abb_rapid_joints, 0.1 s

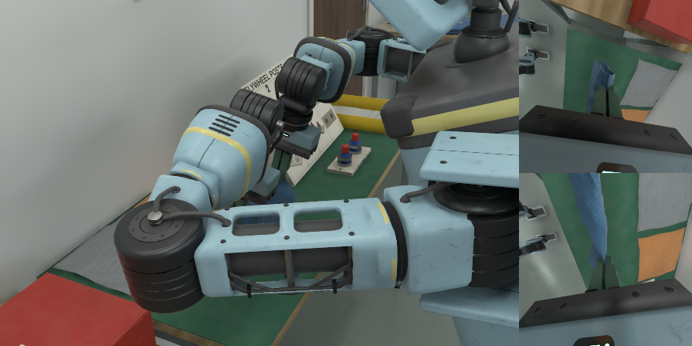R joints 110 31 -85 120 77 -95 -3, 433 -94 214, 25 -1 -97, 97 2 25, 2. L joints 106 30 -80 120 -105 98 -3, 437 92 214, 25 0 -97, 97 1 25, 2. Torso joints 454. Base. Camera 31 790 721, 40 -79 -46, -90 -43 -4
T_ROB_R: MoveAbsJ [110.1,31.0,-85.0,120.4,77.3,-94.6,-2.5], vmax, fine, tool0;
T_ROB_R: g_MoveTo 2.3;
T_ROB_L: MoveAbsJ [105.7,30.4,-80.3,119.6,-105.0,97.8,-2.8], vmax, fine, tool0;
T_ROB_L: g_MoveTo 2.1;
Set_torso [454.3];
Set_base [0.0,0.0,0.0];

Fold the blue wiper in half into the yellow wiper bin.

T_ROB_R: MoveAbsJ [110.2,31.1,-85.0,120.6,77.2,-94.7,-2.4], vmax, fine, tool0;
T_ROB_R: g_MoveTo 3.1;
T_ROB_L: MoveAbsJ [105.8,30.4,-80.3,119.8,-105.1,97.9,-2.7], vmax, fine, tool0;
T_ROB_L: g_MoveTo 3.0;
Set_base [-3.3,-8.8,0.4];
